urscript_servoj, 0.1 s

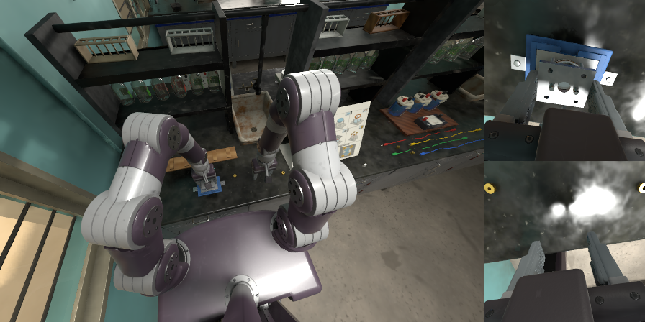R joints 0 12 29 126 -1 13 1, 323 -190 114, 1 0 -100, 0 -100 0, 58. L joints -21 26 37 98 0 19 21, 379 65 51, -2 1 -100, -1 -100 -1, 66. Torso joints 795. Base. Camera 10 -18 777, 52 -13 -84, -24 -97 0
servoj([-0.0007, 0.2047, 0.5028, 2.1926, -0.0202, 0.2351, 0.0198]) # right
rq_move(99) # right
servoj([-0.3720, 0.4549, 0.6522, 1.7167, -0.0045, 0.3331, 0.3695]) # left
rq_move(77) # left
set_torso([0.795])
set_base([0.000, 0.000, 0.0000])

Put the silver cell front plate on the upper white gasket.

servoj([-0.3728, 0.4738, 0.6612, 1.7066, -0.0055, 0.3129, 0.3713]) # left
rq_move(93) # left
set_base([0.000, 0.000, -0.0001])
